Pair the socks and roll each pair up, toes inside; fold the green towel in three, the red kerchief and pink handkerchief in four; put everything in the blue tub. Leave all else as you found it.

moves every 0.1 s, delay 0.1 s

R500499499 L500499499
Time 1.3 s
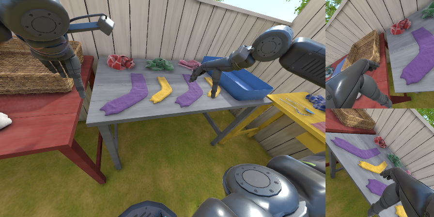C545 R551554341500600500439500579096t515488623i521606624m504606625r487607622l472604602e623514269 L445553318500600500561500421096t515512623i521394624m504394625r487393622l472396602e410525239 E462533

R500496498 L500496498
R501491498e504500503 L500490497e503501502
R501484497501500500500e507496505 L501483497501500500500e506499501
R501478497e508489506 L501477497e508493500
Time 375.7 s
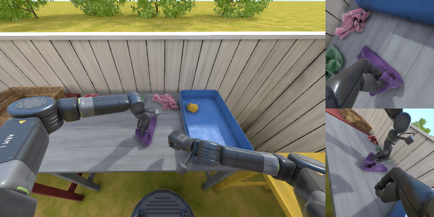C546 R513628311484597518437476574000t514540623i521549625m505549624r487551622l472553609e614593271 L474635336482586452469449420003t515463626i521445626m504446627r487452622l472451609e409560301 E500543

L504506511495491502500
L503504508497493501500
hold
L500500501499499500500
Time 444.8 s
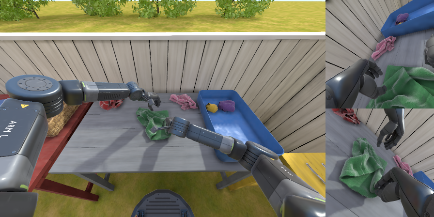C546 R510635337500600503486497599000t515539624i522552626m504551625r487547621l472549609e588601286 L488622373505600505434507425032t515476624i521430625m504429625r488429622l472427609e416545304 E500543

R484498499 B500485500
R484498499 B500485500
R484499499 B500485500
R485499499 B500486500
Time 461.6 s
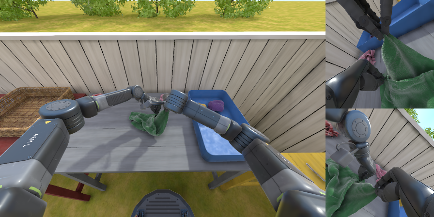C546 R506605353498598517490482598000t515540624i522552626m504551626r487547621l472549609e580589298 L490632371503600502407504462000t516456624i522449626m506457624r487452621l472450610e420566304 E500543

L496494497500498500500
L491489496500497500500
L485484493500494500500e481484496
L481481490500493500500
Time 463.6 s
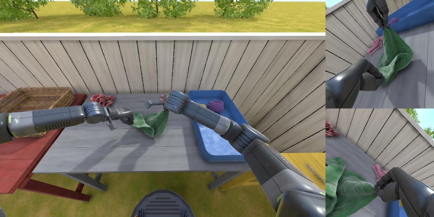C546 R506606354498598517490482598000t515540624i522552626m504551626r487547621l472549609e581590298 L453626343508599510435513425000t517456624i522448626m506457624r487452621l472450610e378553273 E500543

L496505494
hold
hold
hold
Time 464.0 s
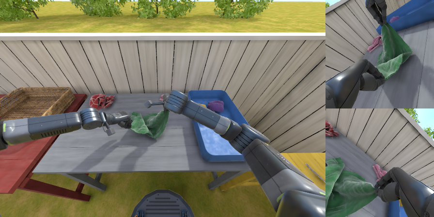C546 R506606354498598517490482598000t515540624i522552626m504551626r487547621l472549609e581590298 L451628340509599510437514424000t517456624i522448626m506457624r487452621l472450610e376555270 E500543

hold
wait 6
Lt502473486i498518492m498502498r500498501l500498500
Lt500495496i499502498m498490501r500491501l498488501
Lt499518501i500484500m499477503r498475502l499477500
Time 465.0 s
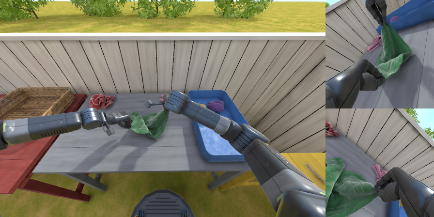C546 R506606354498598517490482598000t515540624i522552626m504551626r487547621l472549609e581589298 L451628340509599510437513424000t516455624i521447626m506457623r487452621l472450610e376555270 E500543

Lt501522502i501480499m499471503r499477500l499478500
Lt500530501i500480498m500471503r501483499l502485499
Lt500517500i500486497m500480499l502492499
Lt500507500i500492498m500487499
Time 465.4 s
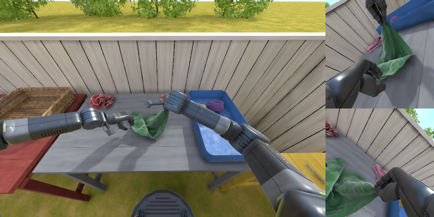C546 R506606354498598517490482598000t515540624i522552626m504551626r487547621l472549609e581589298 L451628340509599510437513424031t515475625i521428626m504431626r486428622l471427610e376555270 E500543

Lm500492499
L500498498t500498500r500499500
L499499498i500502501m501500500
L498498497i500503501m500502501
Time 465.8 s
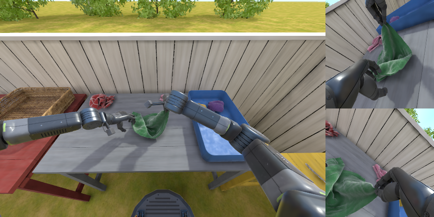C546 R506606354498598517490482598000t515540624i522552626m504551626r487547621l472549609e581590298 L451628340509599510437513424048t515482625i521419624m504418624r487426622l472423609e376554269 E500543

L497497497i500504501m500504501
L498497497i500504501m500504501
L500498498501500500500i500504500m500504500
Li500504500m500504500
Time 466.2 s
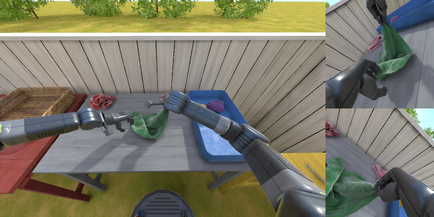C546 R506606354498598517490482598000t515540624i522552626m504551626r487547621l472549609e581590298 L450628339509599510437513424044t515481624i521423625m504421625r487425622l472423609e375554268 E500543

hold
Lm500503500
Lt500501500i500499500m500501500r500499500l500499500
L499494498t500503500i499497500m500498500r500498500l500498500
L497487496499501501500i499496501r500498500
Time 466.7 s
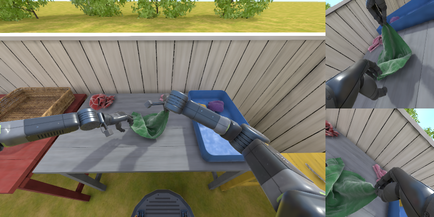C546 R506606354498598517490482598000t515540624i522552626m504551626r487547621l472549609e581589298 L450628339509599511437514424040t515481624i521427625m504426625r487425622l472423609e375554268 E500543

L498479499499504502500m500498500
L501474507498507502500i500497500m500499500
L506476519498508502500i500498500e510483517
L511483529498507502500e517487527
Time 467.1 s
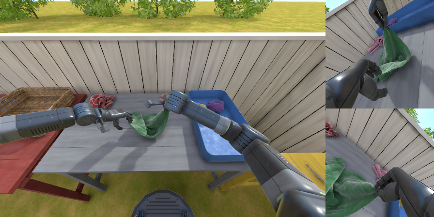C546 R506606354498598518490482598000t515540624i522552626m504551626r487547621l472549609e581590298 L449621340508599509433512427045t515483624i521423626m504423625r487423622l472421609e375550268 E500543

L516489534498507502500
L517491535499507502500
R501498499 L518494534499507501500
L520497533499507501500i501500500
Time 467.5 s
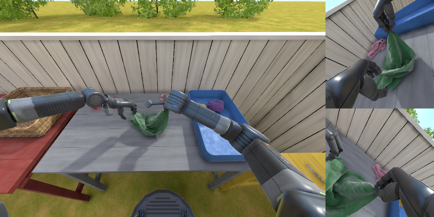C546 R506606354498598517490483598000t515540624i522552626m504551626r487547621l472549609e581589298 L453616351506600505426508433046t515483624i521422626m504422625r487423622l472421609e383547280 E500543

L523501531500507501500i501501500m500501500
L524504530500507501500
L526508529500507502500
L526511526500507502500e538513526
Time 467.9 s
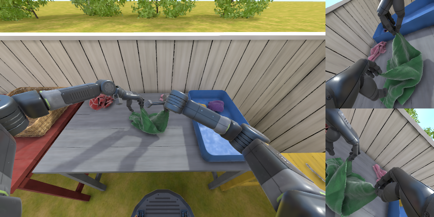C546 R506605353498598518490482598000t515540624i522552626m504551626r487547621l472549609e581589298 L461615365505600503419506441046t515483624i522423626m504423625r487423622l472421609e395551292 E500543

L527515523500507501500i499500500e539515523
L527517522500507501500e542518521
L524516518500506501500e539518516
L519512512501504500500e531514512
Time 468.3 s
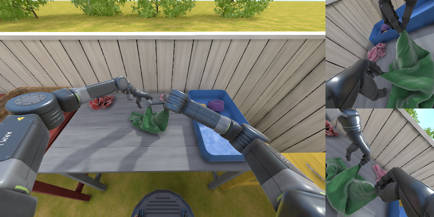C546 R506605353498598517490482598000t515540624i522552626m504551626r487547621l472549609e581589298 L472621376504600502413504450046t515483624i521423626m504423625r487423622l472421609e412557302 E500543

L511508506501502500500
L505502502
Li500501499
hold
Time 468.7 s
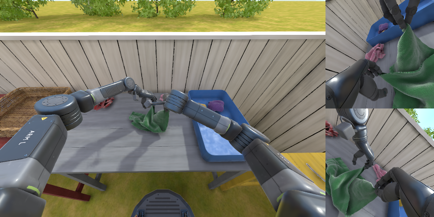C546 R506605353498598517490482598000t515540624i522552626m504551626r487547621l472549609e580589298 L478626381503600502411503455046t515483624i521423626m504423625r487423622l472421609e420561305 E500543

hold
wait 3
Li500500501
L497496497m501499500
L493492492500498500500
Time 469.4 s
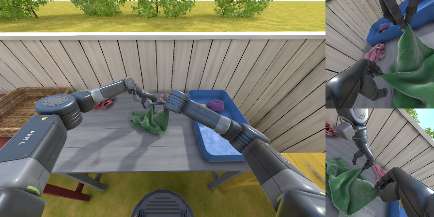C546 R506605353498598517490482598000t515540624i522552626m504551626r487547621l472549609e580589298 L478626381503600502411504455045t515483624i521423625m504423625r487423622l472421609e420561305 E500543

L486487487500496500500
L479483480500495499500
L475482476501493499500
L474485473501492499500
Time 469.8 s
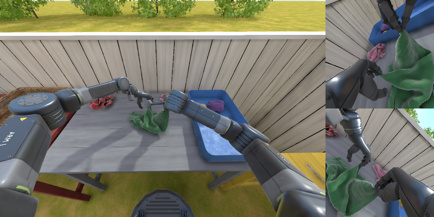C546 R506605353498598517490482598000t515540624i522552626m504551626r487547621l472549609e580589298 L471621375504600502414504450046t515483624i521423626m505423625r487423622l472421609e410557301 E500543

L475489471500492499500e465483478
L476493470500492499500m499500500e467484476
L477496469500492499500e469487474
L478501468500492499500i500500499e472491474
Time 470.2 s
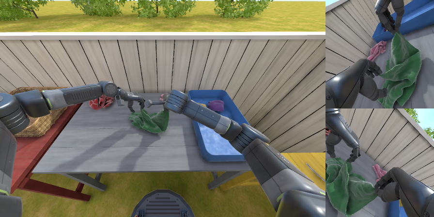C546 R506605353498598517490482598000t515540624i522552626m504551626r487547621l472549609e581589298 L461617364505600504421506440046t515483624i521423626m504423625r487423622l472421609e394549291 E500543

L480507468501492499500e474494473
L482515468501492499500e479498477
L485518471501493499500i500499500
L487522472500494499500m501501500
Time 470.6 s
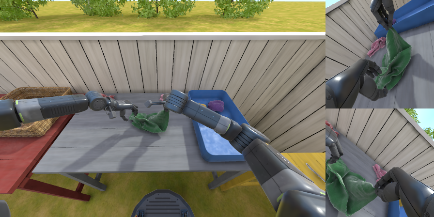C546 R506605353498598517490482598000t515540624i522552626m504551626r487547621l472549609e581589298 L453621351506600506428509431045t515483624i521424625m504423625r487423622l472421609e383546280 E500543

L490521476500495499500i500499501
L493518481500496499500
L496511488500497500500
L499504494
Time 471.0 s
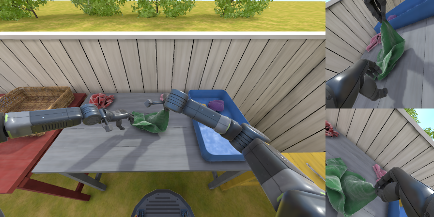C546 R506605353498598518490482598000t515540624i522552626m504551626r487547621l472549609e581589298 L449629342507599507433510426046t515483624i521423626m504423625r487423622l472421609e378550273 E500543

hold
Lm500501500
hold
Li500498500r500497500
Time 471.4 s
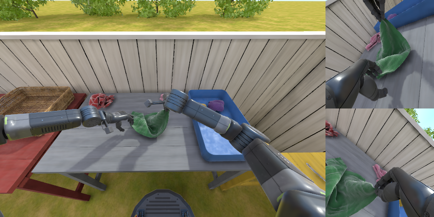C546 R506605353498598517490482598000t515540624i522552626m504551626r487547621l472549609e581589298 L448630341507600507434510426046t515483624i521423626m504423625r487423622l472421609e377551272 E500543

Li500485500m500504500r500485500
Li499490501
Li499493500r500488500
Li500496500
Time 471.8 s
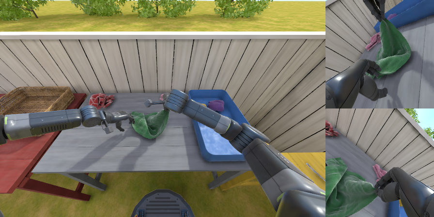C546 R506605353498598517490482598000t515540624i522552626m504551626r487547621l472549609e581589298 L448630341507600507434510426049t515483624i521412626m504426625r487411622l472421609e377551272 E500543

Li500495500
Li500496500r500499500
Li500497500
Li500497500
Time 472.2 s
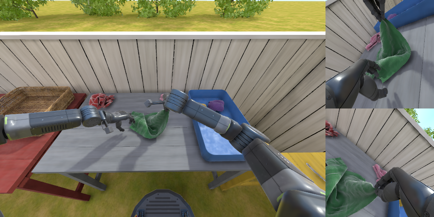C546 R506605353498598517490482598000t515540624i522552626m504551626r487547621l472549609e581589298 L448630341506600507434510426051t515484624i521408626m504427625r487407622l472421609e377551272 E500543

hold
Li500497500
Li500497500
Li500496500
Li500496499
Li500496499
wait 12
L501491501500501500500t500505500i500501500m500494500r500501500l500495500
